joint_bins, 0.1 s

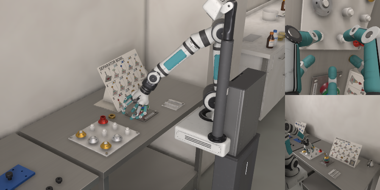R joints -30 -7 141 8 16 61, 437 225 1011, 42 28 -86, 75 -65 15, 70, tips 0 -43 146, 41 -14 147, 25 35 146, -25 35 146, -41 -14 147. Torso joints 661. Base. Camera -699 1648 2007, 54 -72 -44, -80 -60 1

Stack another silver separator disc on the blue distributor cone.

119 135 124 121 126 156 113 128 128 128 128 128 128 128 128 128 128 128 128 128 128 128 128 128 128 128
